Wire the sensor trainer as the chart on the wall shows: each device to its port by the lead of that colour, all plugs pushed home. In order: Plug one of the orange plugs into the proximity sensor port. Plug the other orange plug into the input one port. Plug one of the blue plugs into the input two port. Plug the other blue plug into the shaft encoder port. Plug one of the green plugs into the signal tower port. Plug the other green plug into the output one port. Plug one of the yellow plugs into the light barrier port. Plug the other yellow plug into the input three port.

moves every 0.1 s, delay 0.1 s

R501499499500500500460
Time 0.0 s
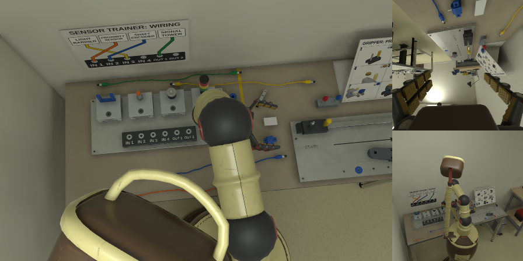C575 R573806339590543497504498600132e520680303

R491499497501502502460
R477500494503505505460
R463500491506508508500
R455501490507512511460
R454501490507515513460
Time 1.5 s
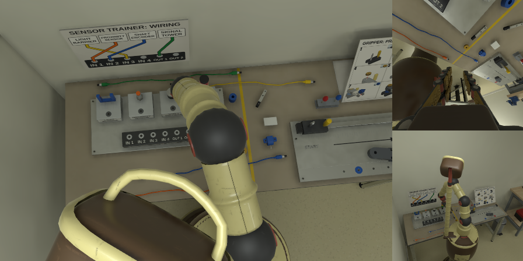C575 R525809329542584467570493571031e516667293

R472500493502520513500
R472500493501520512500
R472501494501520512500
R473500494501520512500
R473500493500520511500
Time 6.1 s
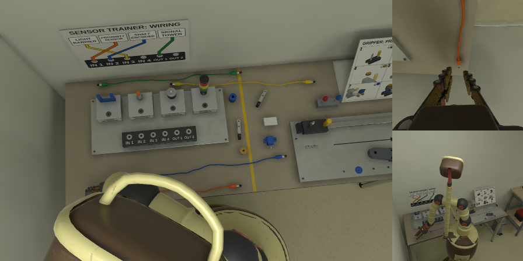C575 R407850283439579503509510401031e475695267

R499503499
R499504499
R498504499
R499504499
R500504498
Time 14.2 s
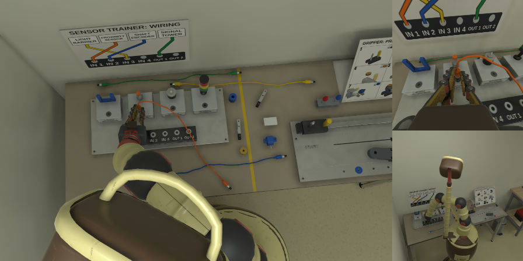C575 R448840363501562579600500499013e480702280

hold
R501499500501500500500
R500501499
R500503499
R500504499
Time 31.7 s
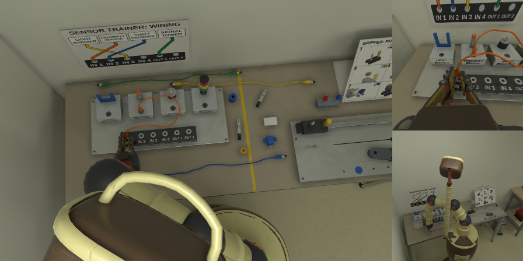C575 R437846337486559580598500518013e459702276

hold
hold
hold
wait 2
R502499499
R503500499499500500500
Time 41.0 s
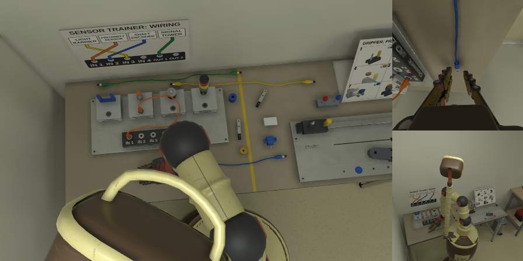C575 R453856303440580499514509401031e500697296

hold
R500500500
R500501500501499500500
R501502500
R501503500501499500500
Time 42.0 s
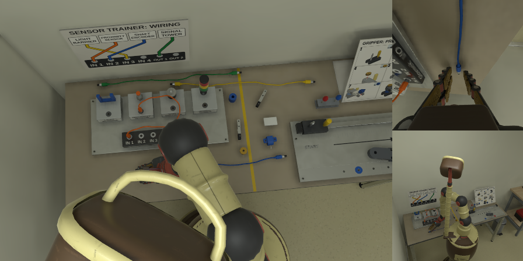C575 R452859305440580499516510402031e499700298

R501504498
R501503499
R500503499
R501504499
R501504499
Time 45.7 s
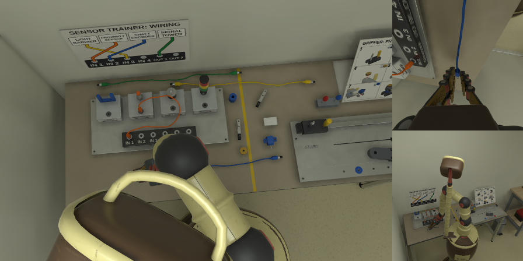C575 R450843301448585504526520406013e498682283

R487475486512488489500
R488477485512489489500
R488478485513489489500
R487477486513489489500
R488477490513488489500
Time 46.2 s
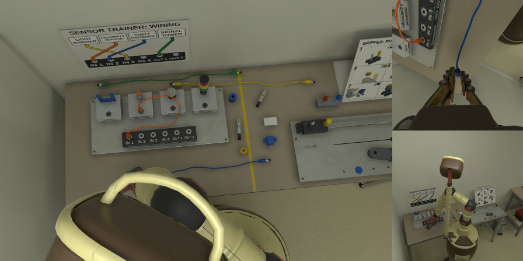C575 R443832294464592515549532419013e500672259

R490476497513488489500
R494478505513489489500
R498481514513489489500
R502486520513489489500
R506490523513489489500
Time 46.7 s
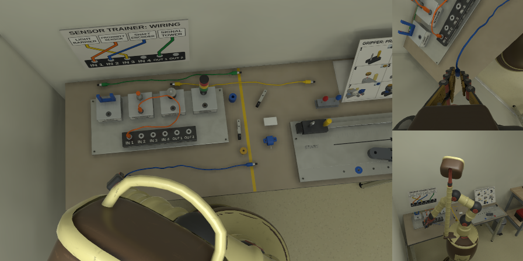C575 R439821294478593531571537440013e506671246

R508493524513489489500
R509495525514489489500
R510496525514489489500
R510496524514489489500
R510497525514489489500
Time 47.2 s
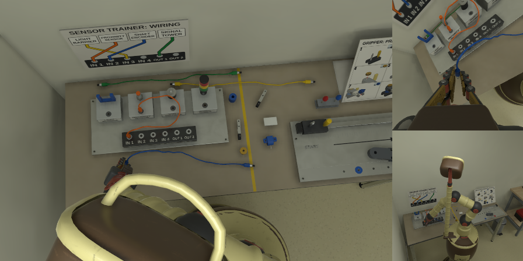C575 R442818307488587548587532464013e506674246

R510498526514489490500
R509500527513489490500
R509502527513489489500e489514509
R510507527514489489500e483515513
R508511527514489489500e479518517
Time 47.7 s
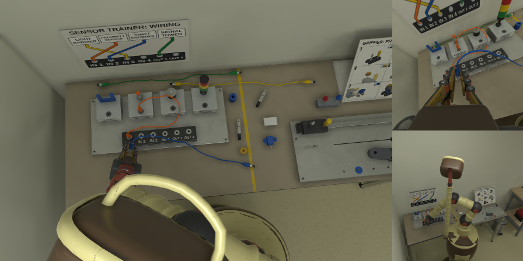C575 R447818321493576565597520488013e504680248

R507519526514488489500e474523521
R505528523513488489500e467530524
R503538519510491492500
R500545516506495496500
R500544511e476541522
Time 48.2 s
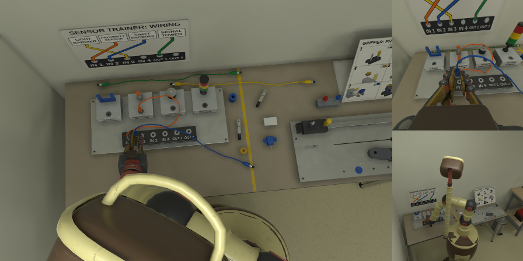C575 R449830335492561579600501509013e491693258

R502538505e477532520
R502524500e483520515
R503511498e492510508
Re497504503
hold
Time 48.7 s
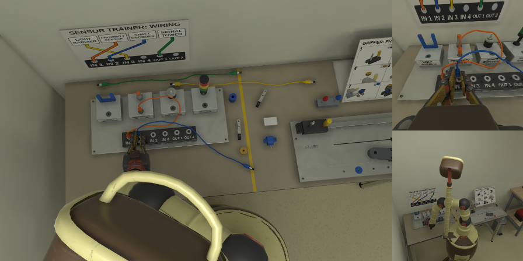C575 R449846339492559580599500510013e482706266

hold
hold
hold
hold
hold
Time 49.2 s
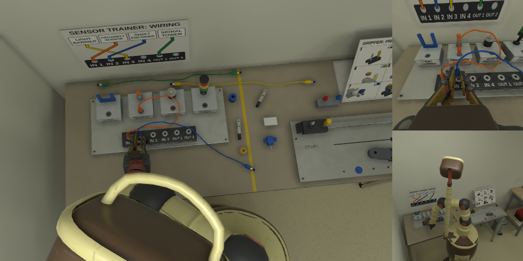C575 R449846338492560580599500510013e482706266

hold
hold
hold
hold
hold
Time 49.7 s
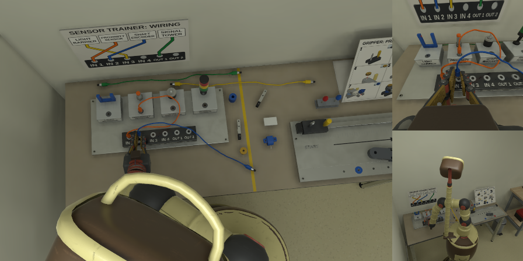C575 R449846338492560580599500510013e482706266

hold
hold
hold
hold
R501499499
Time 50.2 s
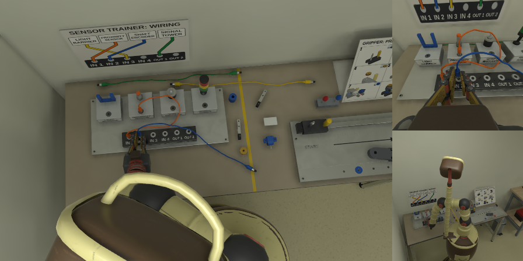C575 R449846338492560580599500510013e482706266

R502500500500500499500
R502502500
R501503500
R501503499501500500500
R501503499
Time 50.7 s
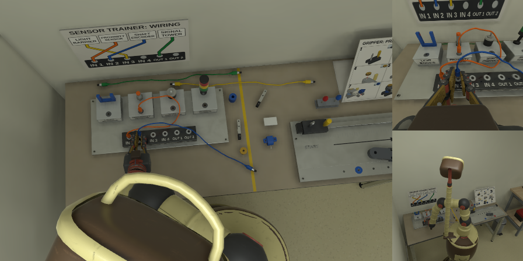C575 R449848339492560580599499510013e482707266

R501504498
R501504498
R501503498
R501504498
R502506498
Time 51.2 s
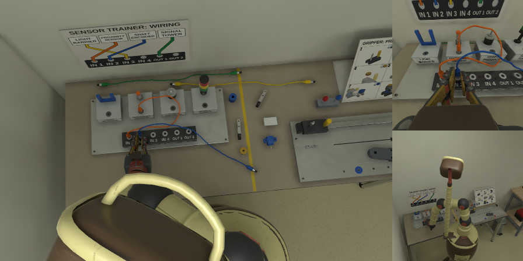C575 R449850339492559581599499510013e481710267

R502506498
R503507498
R503509498
R503510497
R504509497
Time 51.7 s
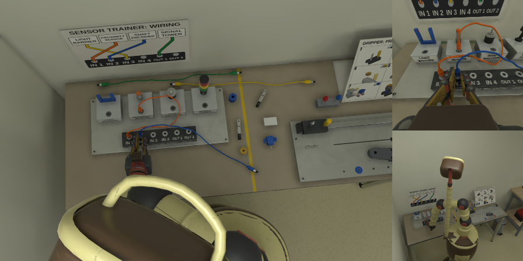C575 R449852339492558581599499510013e480712267

R504511496e494506506
R501498499499500500500e500499500
R501498499497500499500
hold
hold
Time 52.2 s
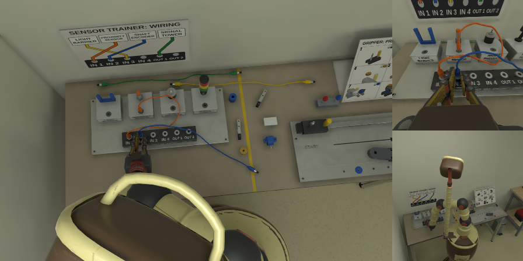C575 R449852339493559581599499510013e480712267

hold
hold
R502503497499500500500
R503506497
R502504497
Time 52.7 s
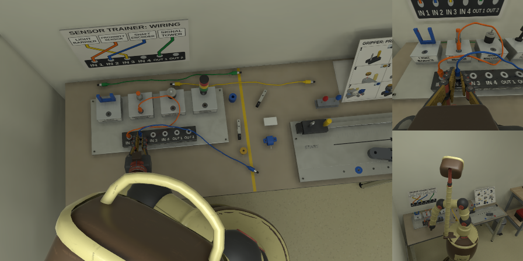C575 R449852339492558581599499510013e480712267

R502502497
R502501498
hold
hold
R501498498500500500500
hold
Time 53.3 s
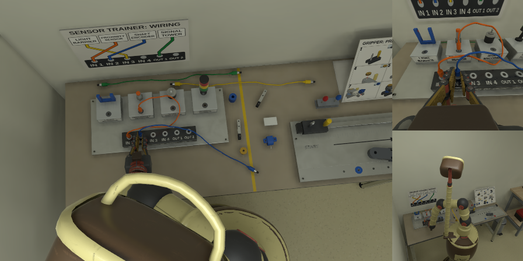C575 R449852339492559581599499510013e480712267

hold
hold
R501498499500500500518
hold
hold
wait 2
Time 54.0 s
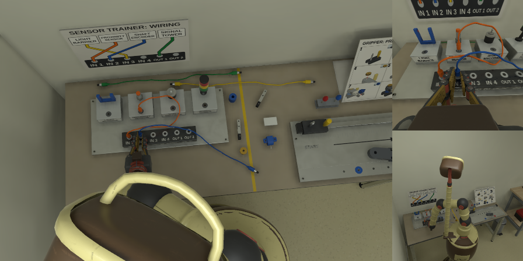C575 R449852339492558581599499510014e480712267

hold
hold
hold
R501496494
R502491483499500500500
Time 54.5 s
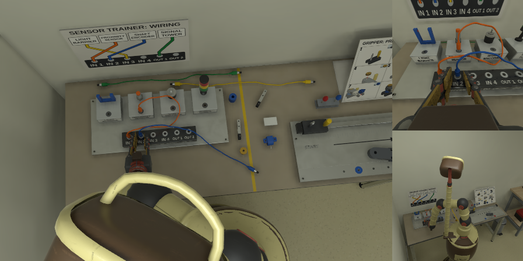C575 R449852339492559581599499510031e480712267

R505484471498499499500
R509477462498498499500
R515473460496496498500
R524471464492493497500
R533470472488490496500
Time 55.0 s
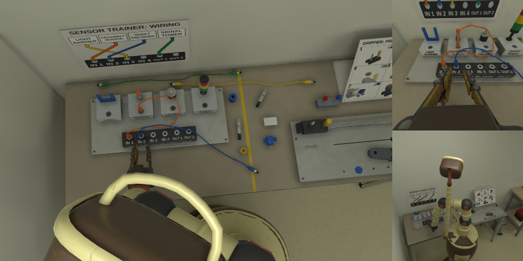C575 R454843323490563577599498515031e483701258

R541471479485490496500
R546471485484492497500
R550473490484493497500
R552476493485494497500e556465487
R554480495485494495500
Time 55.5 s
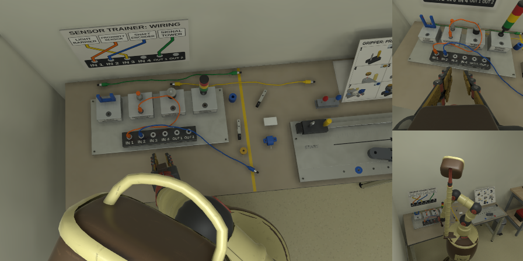C575 R476829314482581556595499531031e509676253

R556485497485494494500
R556492500485494492500
R553498502486494491500
R544502503488494491500
R536504504489494491500
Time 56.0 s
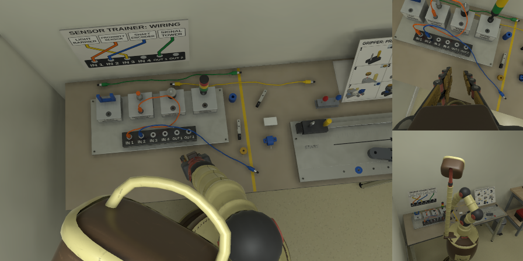C575 R502824314486594532590499543031e529667247

R532505503490494491500
R530507503490493492500e492486562
R530508502490493492500
R533506501490492491500
R537506501488491490500
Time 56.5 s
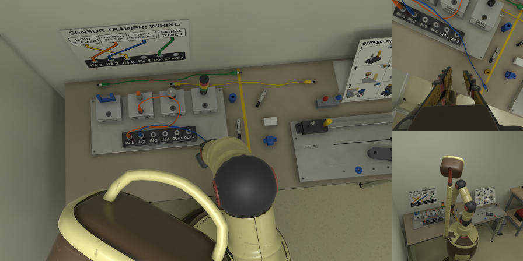C575 R516827316497599513584495554031e527661269

R537505504488490489500
R535505504488490489500
R534505504488490488500
R533506504487489488500
R533508503487489488500
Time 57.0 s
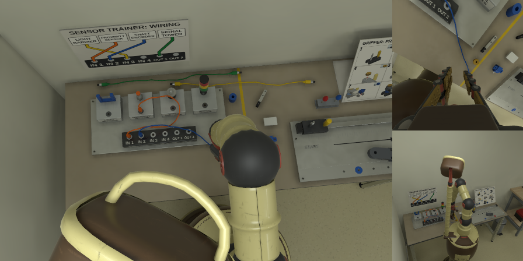C575 R534831318514599492572495569031e530665282

R533510502487490489500
R532512501487490489500
R530515499487490489500
R526519497487490489500
R523522495487490489500
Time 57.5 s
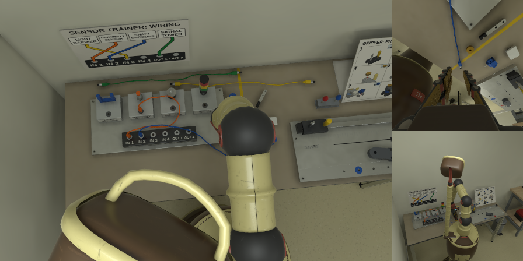C575 R549837319534590474558502581031e530676297

R520527492487491491500
R517531490489493493500
R513531489493496496500
R508527490
R505517492
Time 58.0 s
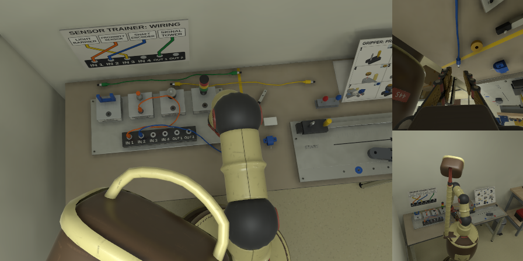C575 R557852315547580462549512586031e528696311

hold
R501500499
hold
hold
R500500499
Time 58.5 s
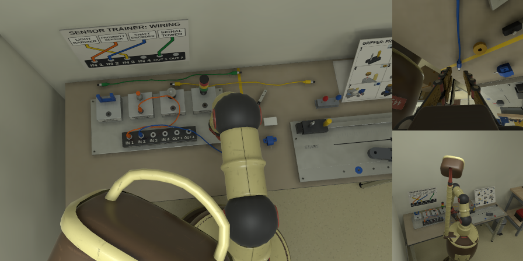C575 R558855314547580463549511586031e528700313

R501503499
R501504499
R501505499
R500504499501500500500
R500505499
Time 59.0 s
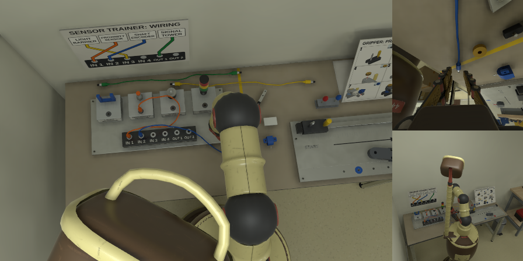C575 R558858314547580463549511586031e528701314

R500504500
R501504499
R501504499
R501504499
R500504499
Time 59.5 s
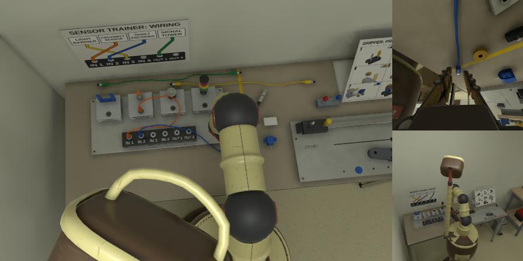C575 R558861314548580463549511586031e528704315

R500504499
R501504499
R501504499
R501504499
R501499499
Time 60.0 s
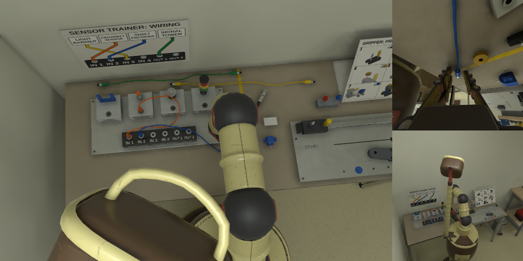C575 R558863315548580463549511586031e528706316

hold
hold
hold
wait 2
R500499498
hold
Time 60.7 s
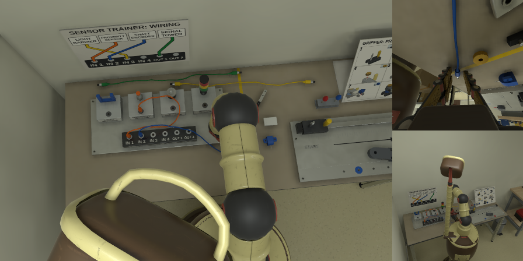C575 R558863315547580463549511586031e528706316

hold
hold
R500499499501500501468
hold
hold
R501499499500500500500
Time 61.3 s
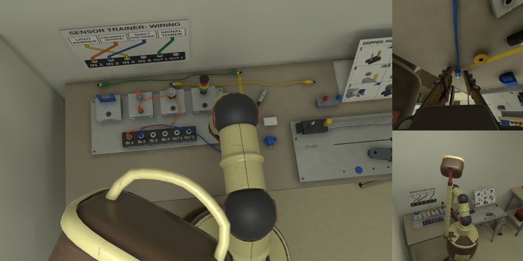C575 R558863315547580464549510587031e528706316

hold
hold
hold
R501499499
hold
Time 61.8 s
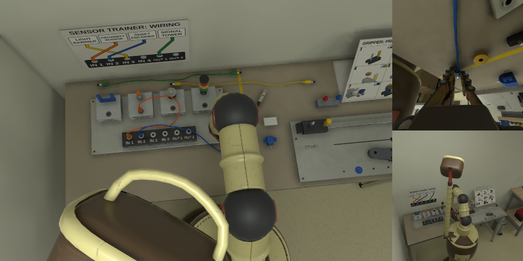C575 R558863315547580464549511587014e528706316

hold
hold
hold
R501492498501501501500
R501480499503502502500
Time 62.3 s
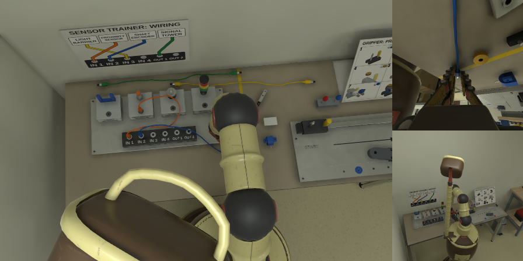C575 R558863315547580464549511587013e528706316

R499466500507505504500
R497458500512507506500
R494456501515508508500
R490458502516508509500
R485461505516507510500
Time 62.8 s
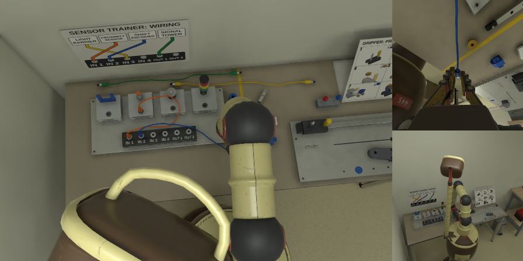C575 R556845315536590476557499582013e533686303

R481464508516506510500
R478467509516505510500
R475470509516504510500
R473472510517504511500
R471473511517504512500
